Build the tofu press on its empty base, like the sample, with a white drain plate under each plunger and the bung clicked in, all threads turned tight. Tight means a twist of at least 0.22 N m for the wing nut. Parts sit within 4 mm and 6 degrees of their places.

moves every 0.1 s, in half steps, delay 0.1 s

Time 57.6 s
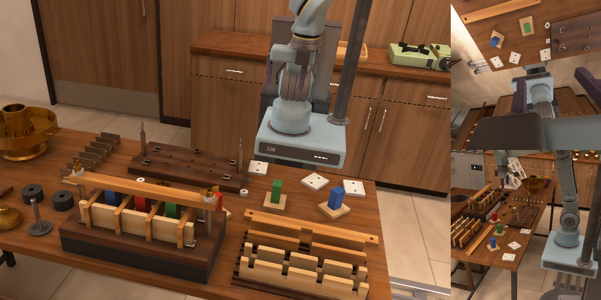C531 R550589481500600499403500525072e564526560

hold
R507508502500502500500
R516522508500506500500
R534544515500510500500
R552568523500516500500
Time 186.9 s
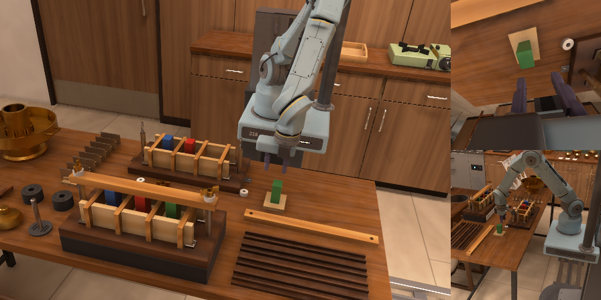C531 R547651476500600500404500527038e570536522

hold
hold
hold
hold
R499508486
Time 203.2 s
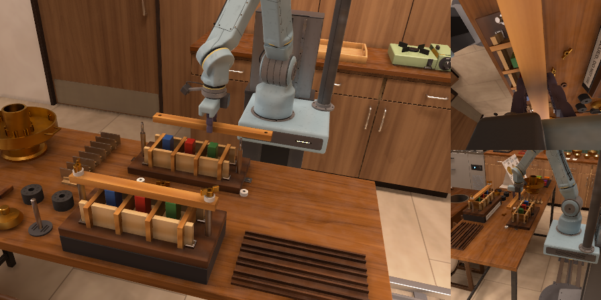C531 R494630504500600499475499403029e531521546

R440512547
R468514527
R486518511
hold
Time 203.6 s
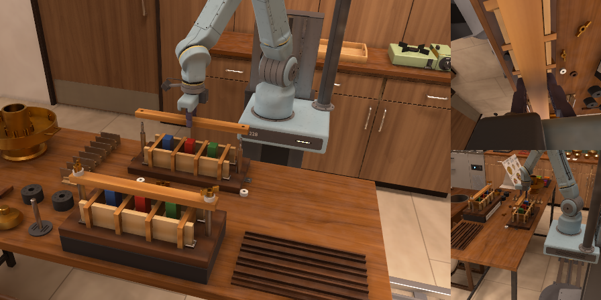C531 R481633514500600499475499403029e523523549

R502504499
hold
hold
hold
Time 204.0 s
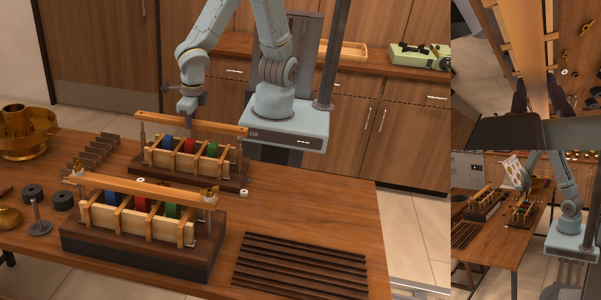C531 R480635514500600499475499403029e522523548

R500502500
R500506500
R500510500
R500510500
R501510502e502504489
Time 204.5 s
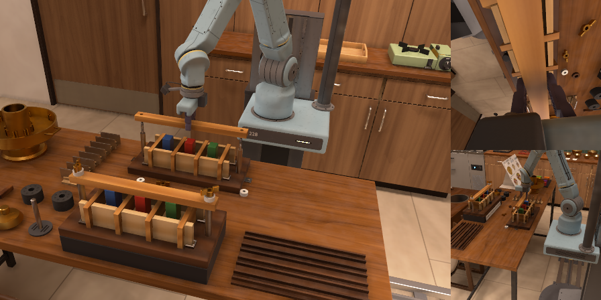C531 R480636514500600499475499403029e522524547

R501510502
R500512500
R499512498
R500510500
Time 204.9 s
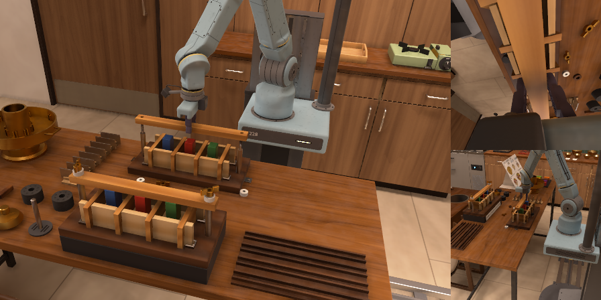C531 R480639514500600499475499403029e521525545

R500510500
R500510500
R500510500
R500510500
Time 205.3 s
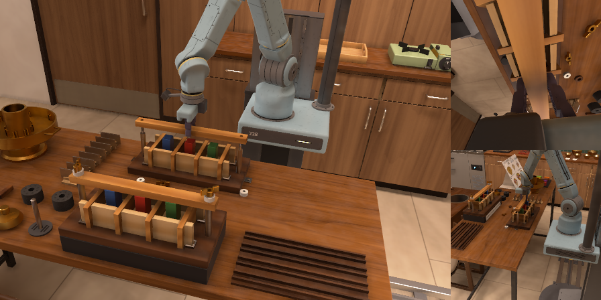C531 R480641514500600499475499403029e520526544

R500510500
R500510500
R500510500
R500510500
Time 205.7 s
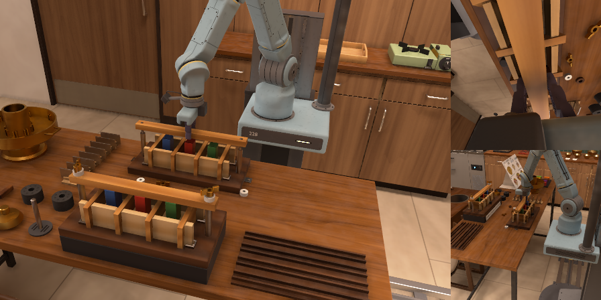C531 R480643514500600499475499403029e519527542

R500512500
R501512502
R500510500
R500510500
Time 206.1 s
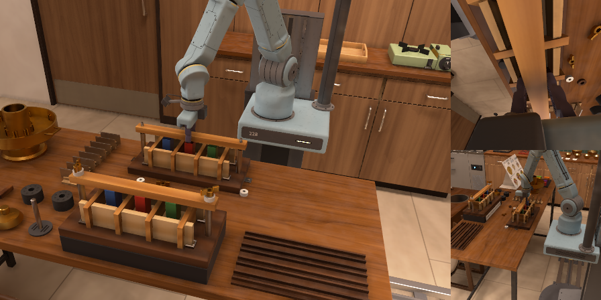C531 R480646514500600499475499403029e517528541

R500510500
R500508500
R500504500
R500500500
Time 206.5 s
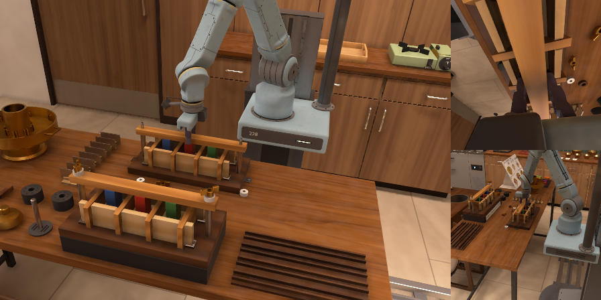C531 R480648514500600499475499403029e516529540

hold
hold
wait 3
R500500500500500500510
R500500500500500500507
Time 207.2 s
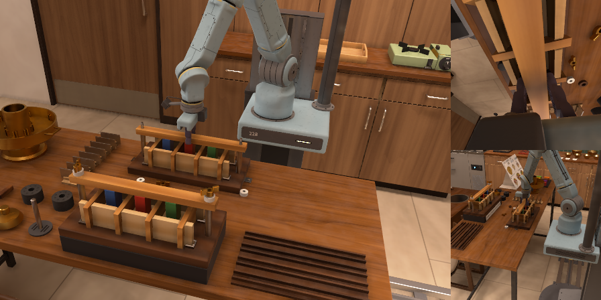C531 R480648514500600499475499403029e516529540

hold
hold
hold
hold
R501482502
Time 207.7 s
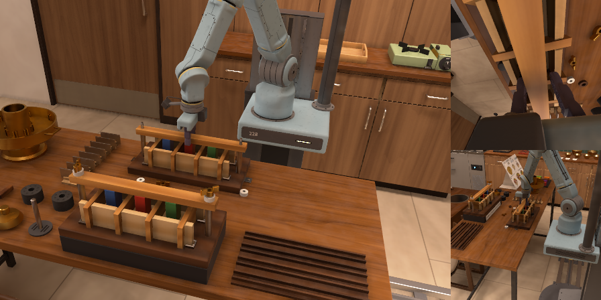C531 R480648514500600499475499403036e516529540

R501464502
R500452503501502502500
R494452499501504502500
R478466487501508504500
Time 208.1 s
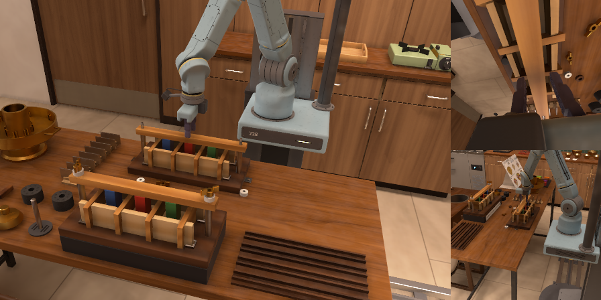C531 R480640515499600500474499403036e520526544

R454482475503512508500
R420494457506518511500
R396498445505526514500
R384508439506530515500
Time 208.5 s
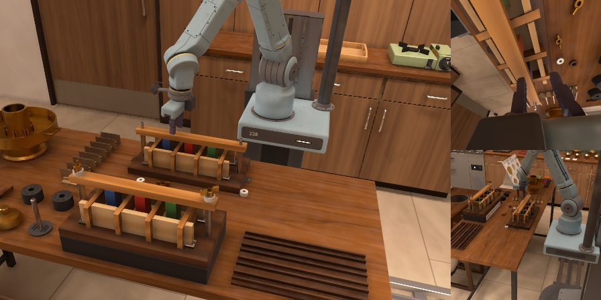C531 R468636508493600502464500407036e520527541

R390524443508530517500
R412556456509530516500e468584414
R438586471509532516500
R468604484509528516500
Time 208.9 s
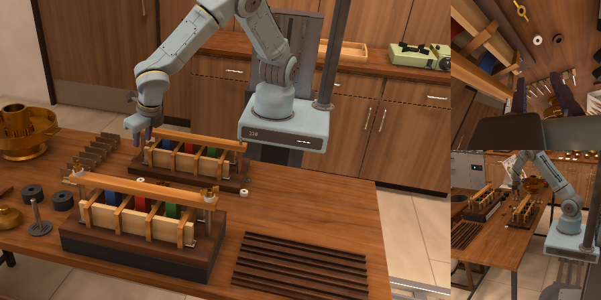C531 R446644497484598511443500418036e512542524

R490604497508522511500
R500576503506516508500
R500548503504510505500
R500522500
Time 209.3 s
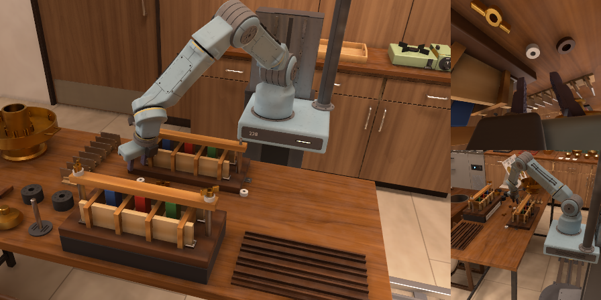C531 R443663496479596520431500428036e509559511

hold
hold
hold
hold
R507510492
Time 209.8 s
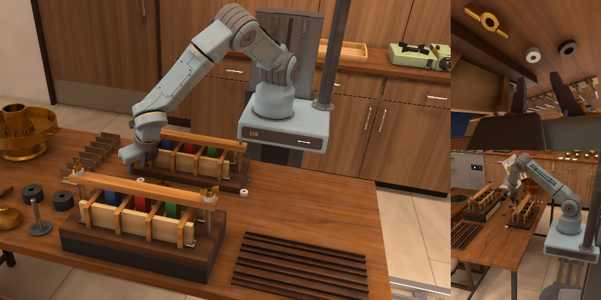C531 R443664496479596520430500428036e509561510

R514522485
R515536484500500503500
R510542487
R502536493
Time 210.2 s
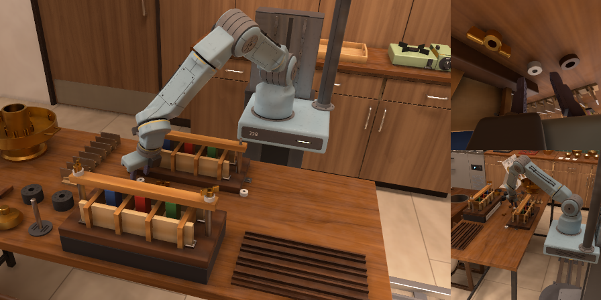C531 R446670493478596520430499428036e510564507

R495524496
hold
hold
R499500498499500498476
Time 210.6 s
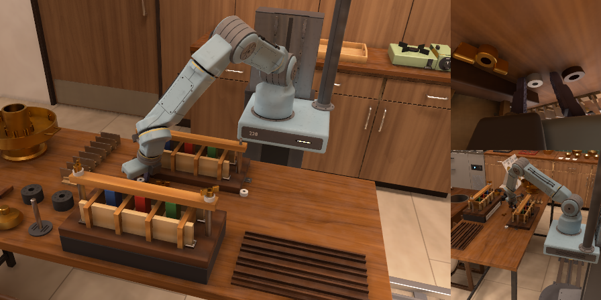C531 R445674493478596520430499428036e509568506

hold
hold
hold
hold
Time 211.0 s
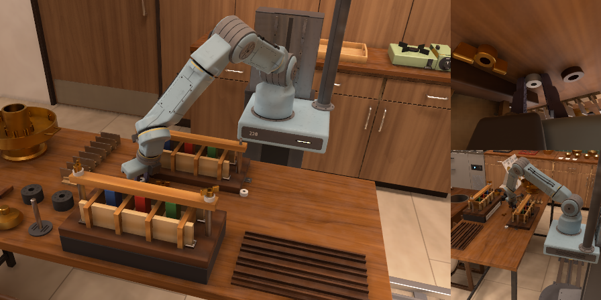C531 R445674492479596519430499428023e508568506

hold
hold
hold
R500484500e512492499
R500462503
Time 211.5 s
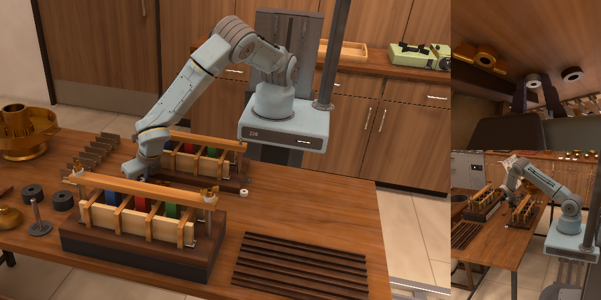C531 R445674492479596519430499428022e508568506

R499430508501494502500
R498404514500490500500
R497386520500488500500
R496378525502486499500
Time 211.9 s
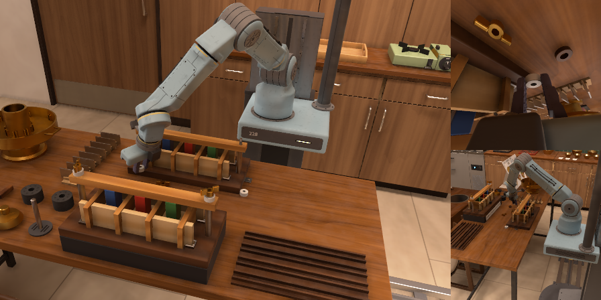C531 R445660494478596518433499426022e512558510

R497384530502484499500
R495396536500484500500e522434556
R494424542500488500500
R495454544502490499500
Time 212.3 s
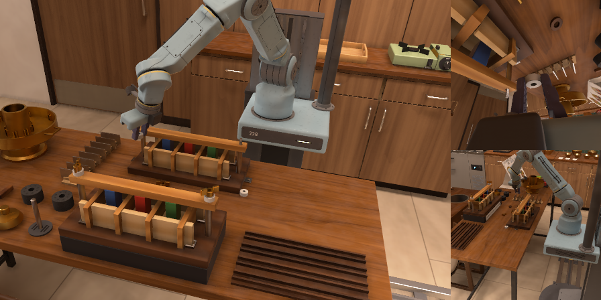C531 R444636501476596516442499418022e517541523

R495482546502492499500
R495498546500494500500
R496506551500494500500
R494510552500492500500
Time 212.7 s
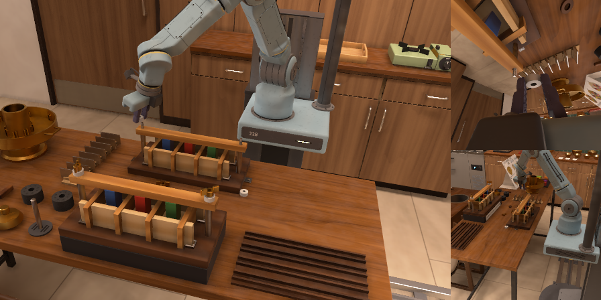C531 R444630511475596514447499415022e517535530

R493514548500494500500
R496516538500496500500
R498520524500496500500
R498522514
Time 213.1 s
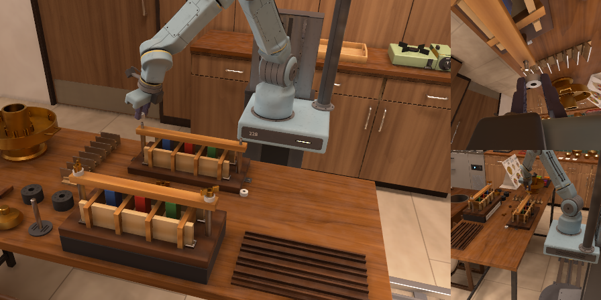C531 R443633521474596513451499413022e515533535

R501514504
hold
R500500500
hold
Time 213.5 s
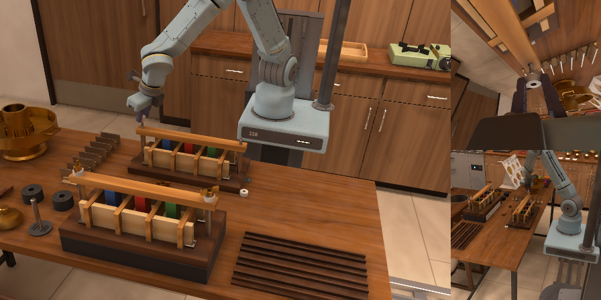C531 R442636522474596513452499412022e513533535

hold
hold
hold
R500504500
R500508500
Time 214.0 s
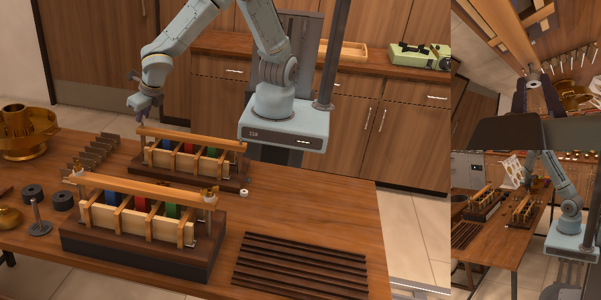C531 R442636522474596513452499412022e513534535

R498510501
R498510501
R500510500
R500510500
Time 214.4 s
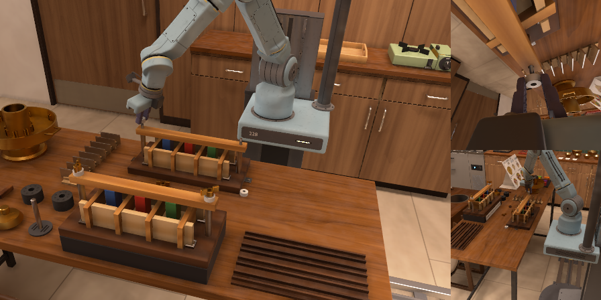C531 R442638523474596513452499412022e512534535

R500510500
R500510500
R500510500
R500510500
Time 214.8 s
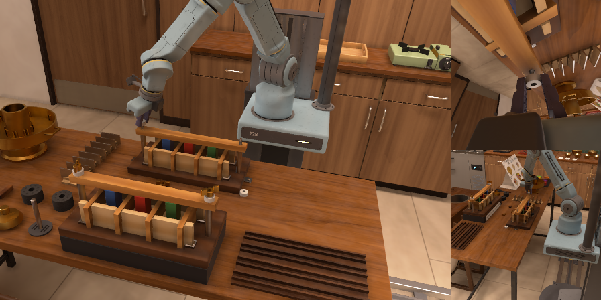C531 R442640522474596513452499412022e511535534

R500510500
R501510502
R501510502
R500510500
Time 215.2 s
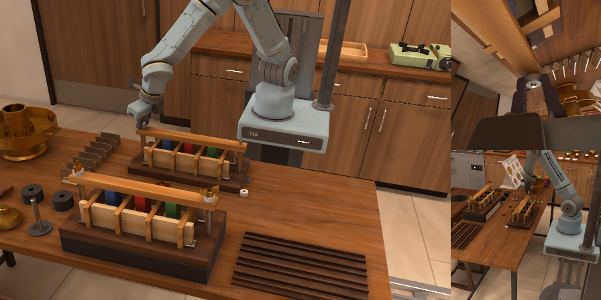C531 R442642523474596513452499412022e510536533

hold
hold
R500500500
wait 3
R500500500500500500510
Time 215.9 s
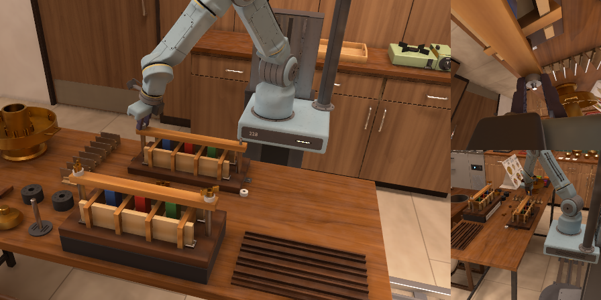C531 R442643523474596513452499412022e510537533

R500500500500500500507
hold
hold
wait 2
R500488500
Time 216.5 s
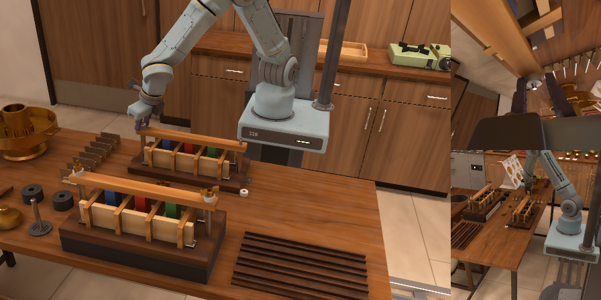C531 R442643523474596513452499412029e510537533

R502472499
R503456498500502500500
R505448494500506500503
R509460486501510502500
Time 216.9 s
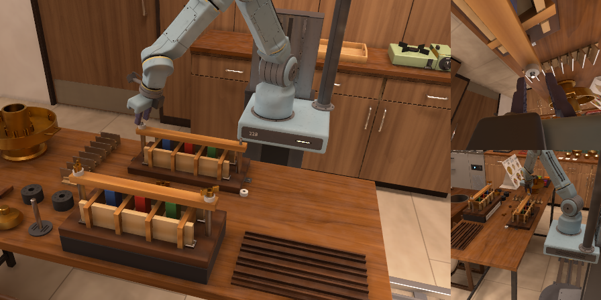C531 R443636522474596513451499413029e512534535

R516476475502516503505
R534490452502528503500
R550494430502540503504
R562500413505548504500
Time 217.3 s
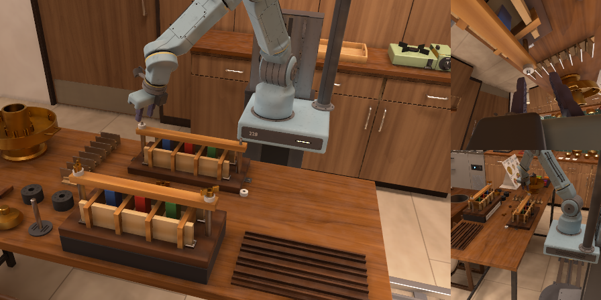C531 R448631515475595518437499422037e519533532

R567510410506554505506e554548419
R563536418506560505500e542566413
R554564429508566504505
R537590452508564501500
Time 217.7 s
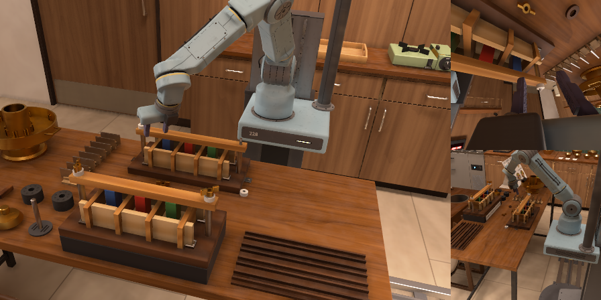C531 R462636496483593532411499455047e530543515

R525606474507558502503
R514600489506548501500
R509586496504540499500e481576462
R505562496503528500500e485556474
